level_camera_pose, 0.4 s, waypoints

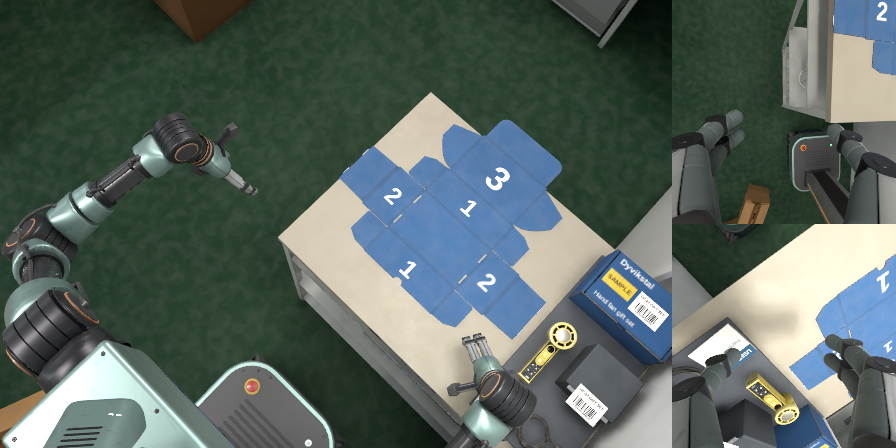R 290 1310 86, 3 96 28, -27 -26 93, 93, tips 0 -58 146, 12 53 147, -12 53 147. L -217 1286 494, 30 95 7, 66 -15 -73, 93, tips 0 58 146, 12 -53 147, -12 -53 147. Base. Camera 2234, 0 96 28, 100 0 0
R572828271503596528473474593093t500500500i500500500m500500500 L446822373530595507566485427093t500500500i500500500m500500500 B500500500

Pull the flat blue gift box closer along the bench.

R584827281506588547516453587065t500512500i500481500m500481500 L462825377548586516560480423067t500489500i500517500m500517500
